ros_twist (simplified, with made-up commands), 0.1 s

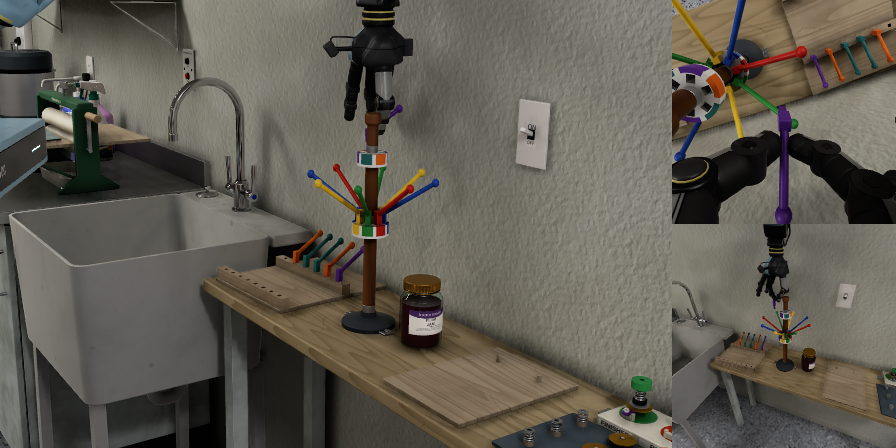R 779 254 371, 2 6 -100, -14 99 5, 2, tips 0 -13 175, 30 100 175, 0 12 177, -30 103 173. Camera 579 -1423 612, 7 96 -25, 100 -7 1

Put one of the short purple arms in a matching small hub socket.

twist: {linear: {x: 0.099, y: -0.181, z: 0.077}, angular: {x: -0.03, y: -0.06, z: -0.38}}
gripper: {position: 0.000}
thumb: {thumb_x: 0.000, thumb_y: 0.000, thumb_z: 0.000}
index: {index_x: 0.000, index_y: 0.000, index_z: 0.000}
middle: {middle_x: 0.000, middle_y: 0.000, middle_z: 0.000}
ring: {ring_x: 0.000, ring_y: 0.000, ring_z: 0.000}
